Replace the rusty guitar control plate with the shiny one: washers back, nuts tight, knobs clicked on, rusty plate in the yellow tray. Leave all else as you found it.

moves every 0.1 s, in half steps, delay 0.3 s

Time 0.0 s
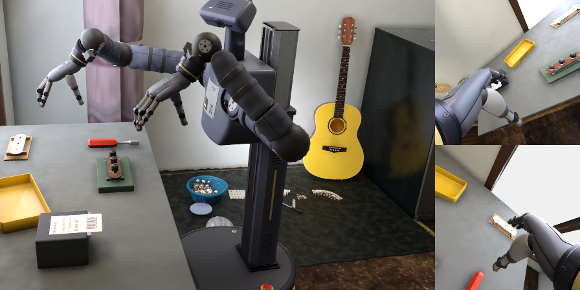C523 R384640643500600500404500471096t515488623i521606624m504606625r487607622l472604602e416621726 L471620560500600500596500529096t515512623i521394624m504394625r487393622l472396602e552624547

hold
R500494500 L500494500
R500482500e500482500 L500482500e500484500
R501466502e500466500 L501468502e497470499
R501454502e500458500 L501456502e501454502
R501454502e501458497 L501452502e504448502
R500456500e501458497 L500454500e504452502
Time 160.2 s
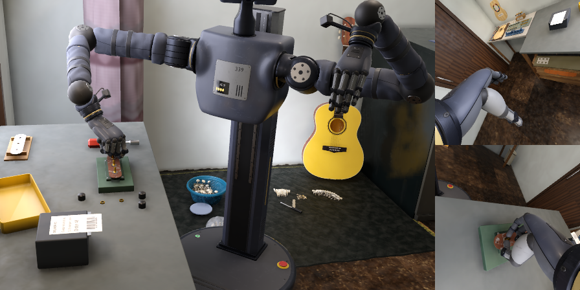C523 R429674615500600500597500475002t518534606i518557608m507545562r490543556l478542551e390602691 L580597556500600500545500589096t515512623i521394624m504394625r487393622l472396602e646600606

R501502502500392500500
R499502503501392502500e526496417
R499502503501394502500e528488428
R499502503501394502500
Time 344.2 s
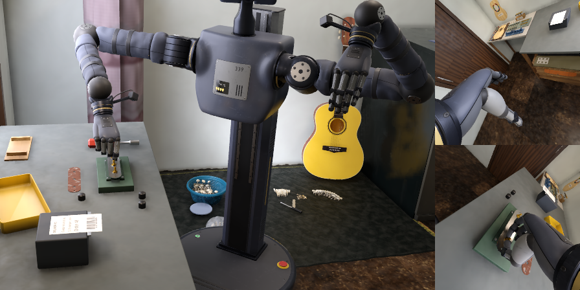C523 R429674615500600501531500405002t517534606i518557608m507545563r490543556l478542551e391603708 L580597556500600500545500589096t515512623i521394624m504394625r487393622l472396602e646600606

R499502503498586501500
R499502503500596500500
R501502502501604502500e502506379
R501502502501608502500
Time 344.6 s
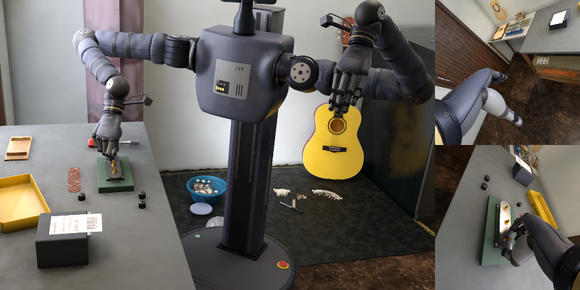C523 R429674615500600500476501403002t517535606i518558608m507545563r490543556l478542551e391607705 L580597555500600500545500589096t515512623i521394624m504394625r487393622l472396602e646601605

R501500502503608501500
R501502502503608501500e529506385
R504502502504608502500e532474393
R504500502504600502500e535456412 Le500502500
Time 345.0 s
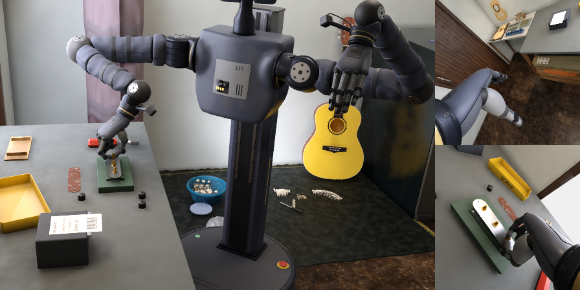C523 R429674616501600499410501456002t517535606i518557608m507545563r490543556l478542551e392610677 L580597556500600500545500589096t515512623i521394624m504394625r487393622l472396602e646601605

R503500501504562502500e522464448
R501500502503522501500
hold
hold
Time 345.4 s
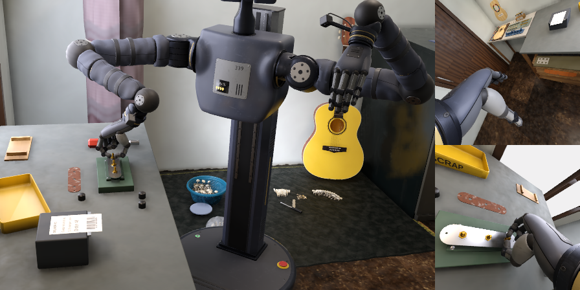C523 R429674616501600499403501525002t517535606i518558608m507545563r490543556l478542551e397605661 L580597555500600500545500589096t515512623i521394624m504394625r487393622l472396602e646601605

R501500502501494502500t501504498i501495498
R500502500500482500500t500501499i500498499e501480502
R500502500500446500500t500499500i500501500e495464518
R499500498500410500500t500498500i500502500
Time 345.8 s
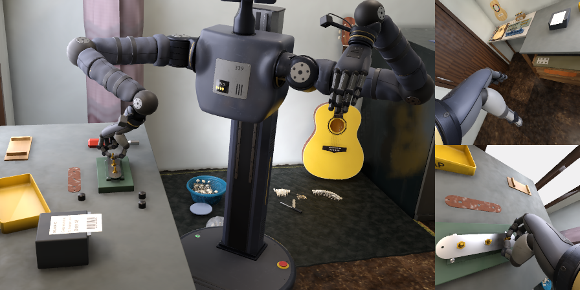C523 R429674616500600500406500534002t517535606i518558608m507545563r490543556l478542551e398603659 L580597556500600500545500589096t515512623i521394624m504394625r487393622l472396602e646601605

R499500498500394500500t500496501i500503500
R498500501500392500500t500498500
R498500501500392500500i500503500m500499502r500499502l500499501
R499498498497394499500m500499506r500498504e481502628
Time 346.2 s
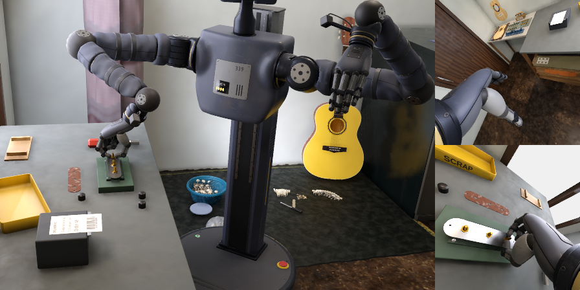C523 R429675616500600500401501485004t517533606i518559608m507545563r490543556l478542551e395598669 L580597555500600500545500589096t515512623i521394624m504394625r487393622l472396602e646601605

R499498498497398499500r500497505l501498505
R501498497499404498500m500500506r500499506l500499504
R499500498499414498500m499500506l500499503e505502572
R499500498499426498500r500500504l500500502
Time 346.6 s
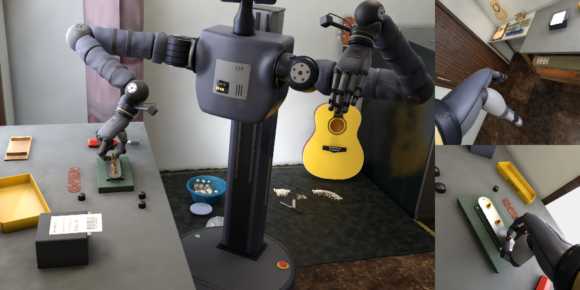C523 R429675616500600501436501423006t517532606i518562608m507544565r490542558l478541552e391598688 L580597556500600500545500589096t515512623i521394624m504394625r487393622l472396602e646601605

R499498498499434498500r500500502
R499500498500438500500m500500501r500500502l501500502
R499500498498440501500
R499500498498442501500i499500500l500500502e500504496
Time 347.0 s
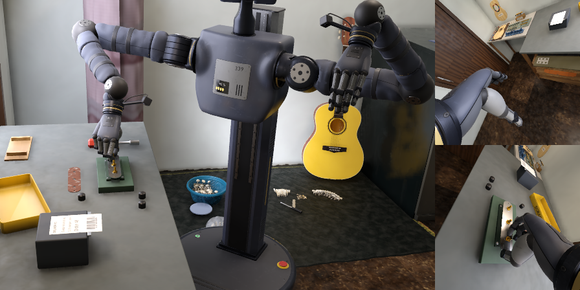C523 R429675615500600501503501400006t517532606i518563608m506544573r490541564l478539557e391598706 L580597556500600500545500589096t515512623i521394624m504394625r487393622l472396602e646601605

R499500498500444500500e496518493
R501500502500440500500e496524486
R501500502500430500500
R503500501500424500500
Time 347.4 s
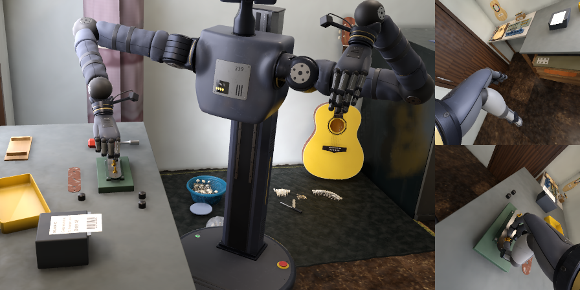C523 R429675615499600500546501411006t517532606i518562608m506544574r490541565l479539559e391599705 L580597556500600500545500589096t515512623i521394624m504394625r487393622l472396602e646601605

R503498498499412498500
R503500501500400500500
R503500501500394500500e506502404
R503500501500392500500
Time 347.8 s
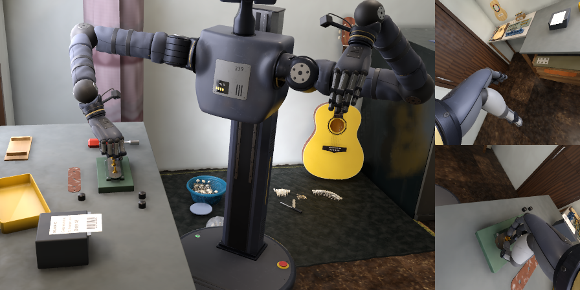C523 R429674615499600500581501441006t517532606i518563608m506544574r490541565l478539559e390601699 L580597556500600500545500589096t515512623i521394624m504394625r487393622l472396602e646601605

R503500501500392500500e519494403
R501502502501392502500
R499500503501392502500t500500501e528494414
R498500504501390502500
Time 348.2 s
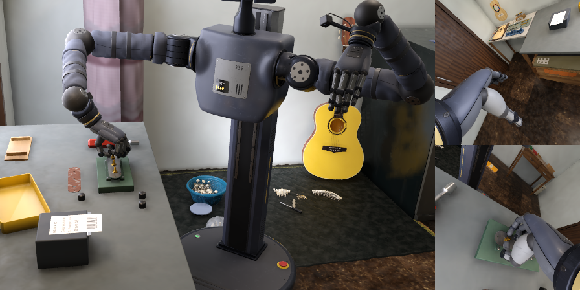C523 R430674615500600499597500526006t517532606i518563608m506544574r490541565l478539559e392602675 L580597555500600500545500589096t515512623i521394624m504394625r487393622l472396602e646601605

R498500504501392502500e527492438
R498500501499392503500e526484448
R498502501498392501500
R498500501500394500500e518482472
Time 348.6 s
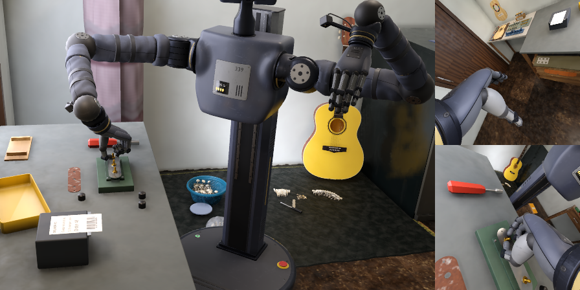C523 R430674616501600500554500584007t517532607i518563608m506544574r490541565l478540559e397601662 L580597555500600500545500589096t515512623i521394624m504394625r487393622l472396602e646600605

R498498501501426502500
R498500501501470502500
R500500500500494500500
hold
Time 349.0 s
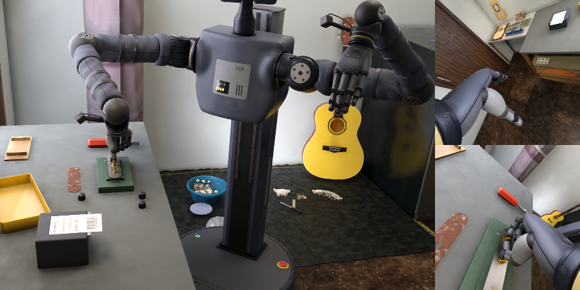C523 R430675616501600500475500597006t517532607i518563608m506544574r490541565l478540559e402598654 L580597555500600500545500589096t515512623i521394624m504394625r487393622l472396602e646601605

Rt500501500i500498500
R500500500500504500500t500505500i501495500
R500500500500506500500
R498500501500510500500i501495500
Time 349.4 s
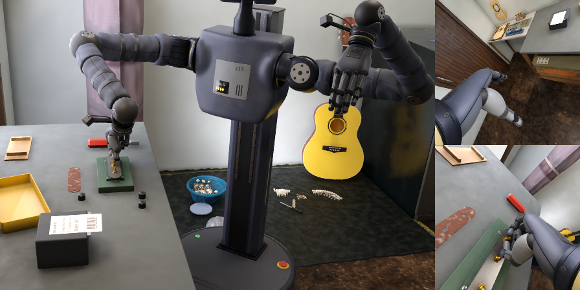C523 R429674616500600500462500593006t517532607i518563608m506544574r490541565l478540559e402597653 L580597555500600500545500589096t515512623i521394624m504394625r487393622l472396602e646601605

R498500501500514500500t500497500i500495500
R498500501500518500500t501499498i500498498
R500502500500524500500t501502497i500497497m500500498r500500499l501500499
R502502499500538500500i501497497m500500497r500500497l501500497
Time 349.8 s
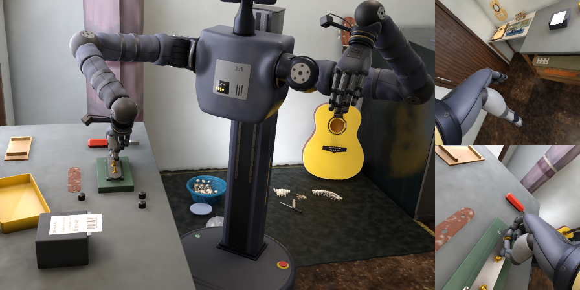C523 R429674616500600500468500595001t517535607i519558609m506544574r490541565l478540559e402597653 L580597555500600500545500589096t515512623i521394624m504394625r487393622l472396602e646601605

R502500499500556500500t500505498i501495498m500500497
R502500499500578500500i501494498m500500497r500500497e485508526
R502500499498596501500t500506498m500500497r500500497l500500498
R502502499498604501500i501494497m500500497l500501498e475506551
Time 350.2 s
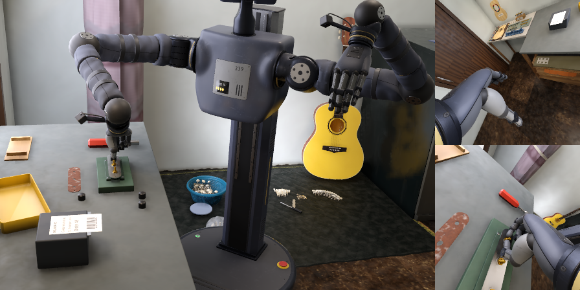C523 R429674616500600500487500599002t518534606i518557607m506544572r490541564l479540558e401599654 L580597556500600500545500589096t515512623i521394624m504394625r487393622l472396602e646601605

R501502497499608498500m500500497r500500497l501501498
R499502498499608498500m500500497r500500497l501501498e471510575
R499502498500608500500
R499502498500608500500m500500497r500501497l500500498e478502589
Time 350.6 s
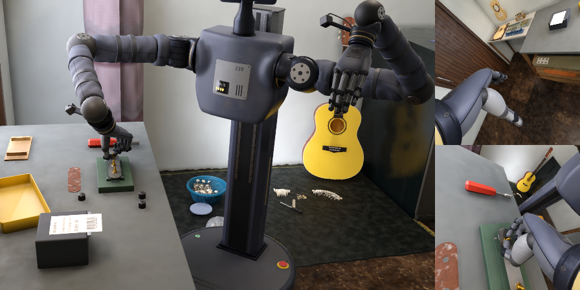C523 R430674616499600500553501585001t518534606i519557608m506544568r490541561l479540555e397600662 L580597556500600500545500589096t515512623i521394624m504394625r487393622l472396602e646601605

R497502499500608500500
R498502501500606500500e489498599
R498502501500606500500m500501498r499501499l500501499
R498502501500596500500
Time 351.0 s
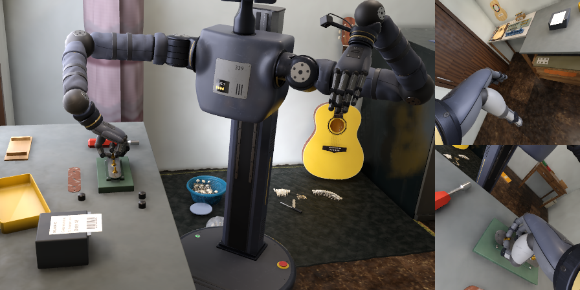C523 R430674615500600500600500507001t518534606i519557608m506544565r490541558l479541552e391602685 L580597556500600500545500589096t515512623i521394624m504394625r487393622l472396602e645601605

R498502501498580501500e503492557
R498502501498572501500
R499502503500568500500
R501502502500564500500e504518528
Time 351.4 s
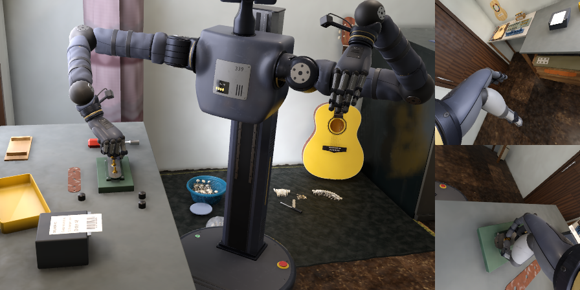C523 R429674615500600501581501442002t518534606i519557608m506545563r490542556l479541551e390602699 L580597556500600500545500589096t515512623i521394624m504394625r487393622l472396602e646601605

R501502502500562500500
R499502503500564500500e499530513
R501502502503570501500
R499502503501574502500
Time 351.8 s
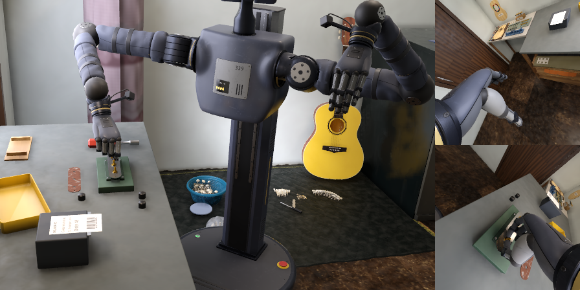C523 R429674615500600500536500407002t517534606i519557608m506545562r490542556l478542551e391603708 L580597556500600500545500589096t515512623i521394624m504394625r487393622l472396602e646601605

R499502503498578501500
R501502502500588500500
R501502502503598501500
R501502502501604502500e503508377
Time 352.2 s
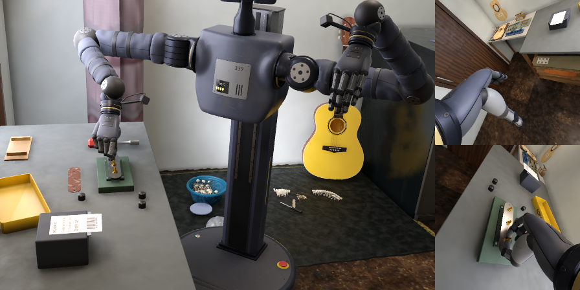C523 R429674615500600500490501400002t517535606i519557608m506545562r490542556l478542551e391606707 L580597555500600500545500589096t515512623i521394624m504394625r487393622l472396602e646601605

R501502502501608502500
R501502502503610501500
R501502502503610501500e529504385
R502502503504608502500e533472394
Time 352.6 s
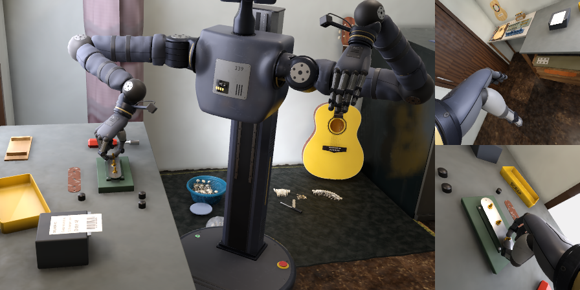C523 R429674616501600499420500440002t517535606i519557608m506545562r490542556l478542551e391609682 L580597556500600500545500589096t515512623i521394624m504394625r487393622l472396602e646601605

R504500502504598502500e532454416 Le499502498
R503500501504558502500
R501500502503518501500
hold
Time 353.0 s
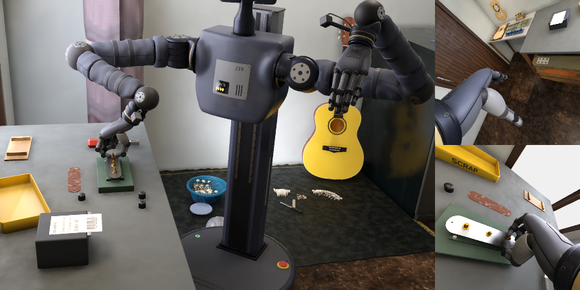C523 R429674616501600499402501518002t517535606i519557608m506545562r490542556l478542551e397605661 L580597556500600500545500589096t515512623i521394624m504394625r487393622l472396602e646601605

hold
R501500502500494500500t501504498i501495497r500501500e502486499
R500502500500482500500t500501499i500498499r500501500e503472498
R500502500500446500500t500499500i500501500r500499500e495468518
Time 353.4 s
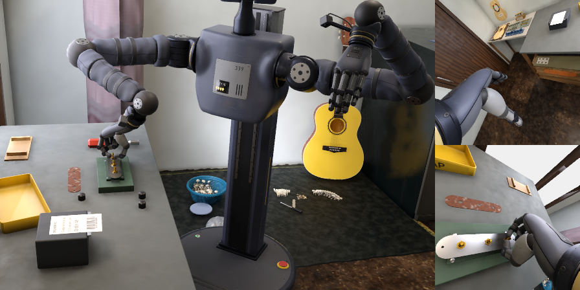C523 R429674616500600500406500534002t517535606i519557608m506545562r490542556l478542551e398605660 L580597556500600500545500589096t515512623i521394624m504394625r487393622l472396602e646601605

R499502498500410500500t500497500i500503500r500499500
R499500498500396500500t500496501i500504500
R499500498500394500500t500497500
R497498499500392500500t500499500m500499503r500499502l500499501
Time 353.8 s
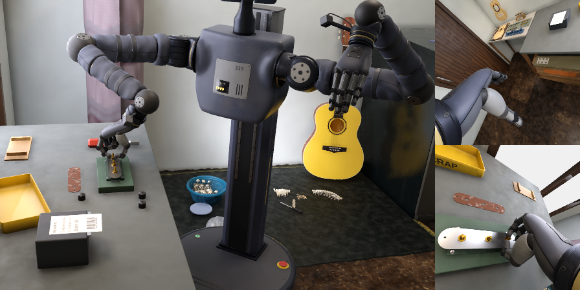C523 R429675616500600500400500505002t518534606i518558608m506545562r490542556l478542551e396599665 L580597555500600500545500589096t515512623i521394624m504394625r487393622l472396602e646601605

R500498500498392501500t500501500m500499506r500499504l501497503e481504628
R500498500497398499500l501498505
R499498498499404498500m500500506r500500506l500499503e500502602
R499500498499414498500m500500506r500500505l500500502
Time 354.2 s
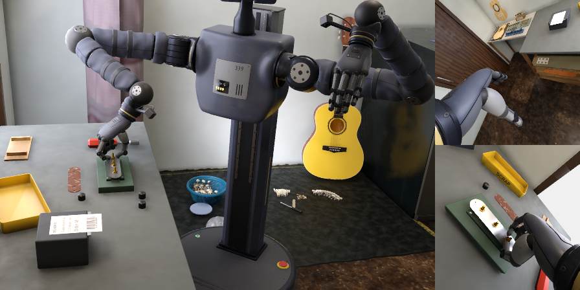C523 R429675616500600501429501430007t518531606i518562608m506544564r490541557l478541552e391598688 L580597555500600500545500589096t515512623i521394624m504394625r487393622l472396602e646601605

R499500498499426498500m500500505r500500504l500500502
R499500498499434498500
R499498498500438500500i499500500m500500502r500500502l500500502
R497498499500440500500
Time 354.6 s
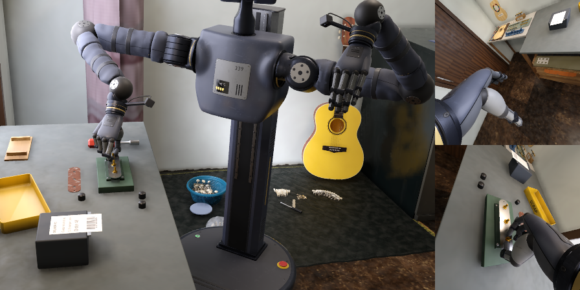C523 R429675616500600501491501400006t518532606i518562608m506544572r490540564l478539556e391599705 L580597556500600500545500589096t515512623i521394624m504394625r487393622l472396602e646601605

R498500497500442500500l500500502e499506494
R499500498498444501500
R501502502500438500500l501500501e496522486
R503500501500428500500
